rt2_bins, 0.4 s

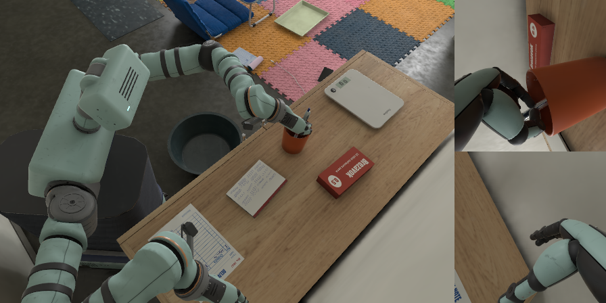R 553 -398 934, 0 0 -100, 93 -37 0, 81, tips 13 -10 103, 18 89 104, 3 90 105. L 756 71 897, 49 58 -65, -76 65 0, 0, tips 15 -29 91, 16 -45 92, 5 -37 54. Camera 567 -484 1626, -3 53 -85, 100 5 0

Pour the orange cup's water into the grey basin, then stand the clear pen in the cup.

0 128 128 128 128 128 128 0 128 128 128 128 128 128 128 128 128 128 128 128 128 128 128 255 128 132 130 127 125 130 128 128 128
